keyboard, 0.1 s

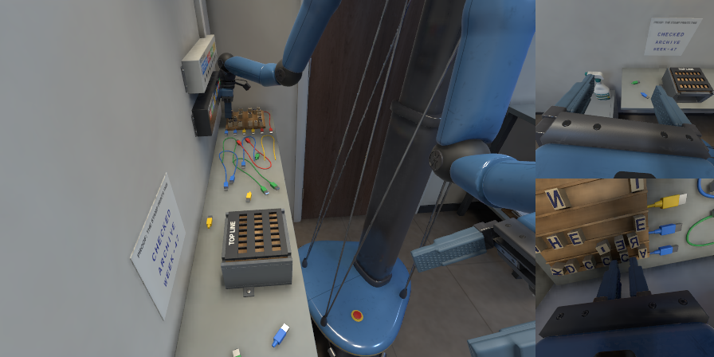R -199 494 1177, -8 99 -8, 7 -7 -99, 18. L 173 260 146, -91 42 -6, 1 16 99, 94. Base. Camera 552, -2 59 80, 100 3 0

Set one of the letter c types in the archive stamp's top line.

R> f6 s1
